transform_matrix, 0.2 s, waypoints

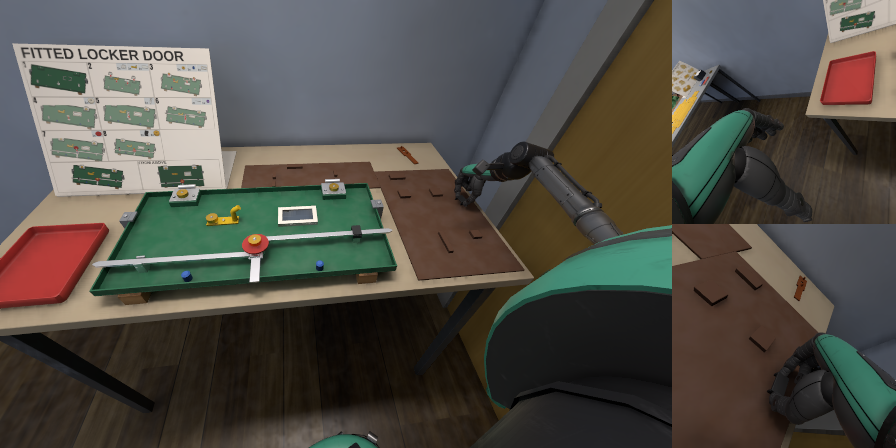R 459 -685 16, 0 0 -100, 97 -24 0, 12, tips 15 28 124, 15 66 125, 7 44 70, -9 41 62, -21 39 56. L 399 399 260, 1 -1 -100, -94 -34 -1, 96, tips 15 12 123, 21 -106 124, 4 -106 125, -13 -107 122, -28 -104 102. Base. Head -30 40. Camera 117 -42 499, 60 -38 -70, -49 -87 5
right matrix: 0.235 0.972 0.002 0.459 0.972 -0.235 -0.001 -0.685 -0.001 0.002 -1.000 0.016; gripper: 0.012; thumb: 0.015 0.028 0.124; index: 0.015 0.066 0.125; middle: 0.007 0.044 0.070; ring: -0.009 0.041 0.062; little: -0.021 0.039 0.056
left matrix: 0.343 -0.939 0.008 0.399 -0.939 -0.343 -0.005 0.399 0.008 -0.006 -1.000 0.260; gripper: 0.096; thumb: 0.015 0.012 0.123; index: 0.021 -0.106 0.124; middle: 0.004 -0.106 0.125; ring: -0.013 -0.107 0.122; little: -0.028 -0.104 0.102
base: 0.000 0.000 0.000
head: -0.518 0.692

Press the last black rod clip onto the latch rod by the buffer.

right matrix: 0.244 0.970 0.002 0.459 0.970 -0.244 -0.001 -0.685 0.000 0.002 -1.000 0.016; gripper: 0.000; thumb: 0.017 0.050 0.117; index: 0.018 0.045 0.118; middle: 0.007 0.044 0.069; ring: -0.010 0.041 0.061; little: -0.020 0.040 0.055
left matrix: 0.337 -0.941 0.007 0.399 -0.941 -0.337 -0.007 0.399 0.009 -0.004 -1.000 0.259
head: -0.517 0.691
